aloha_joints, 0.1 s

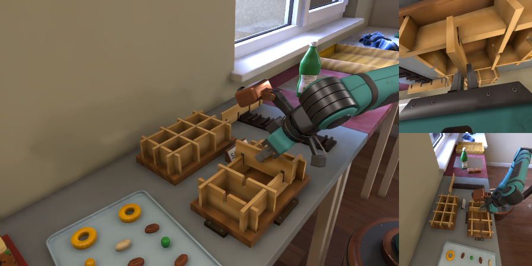R joints -74 2 91 -34 72 70, 361 623 1063, 58 10 -81, -18 98 0, 8. Camera -42 1106 1488, 70 -51 -50, -60 -80 -4
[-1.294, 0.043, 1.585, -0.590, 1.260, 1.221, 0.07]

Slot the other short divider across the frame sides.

[-1.294, 0.043, 1.601, -0.593, 1.246, 1.229, 0.00]
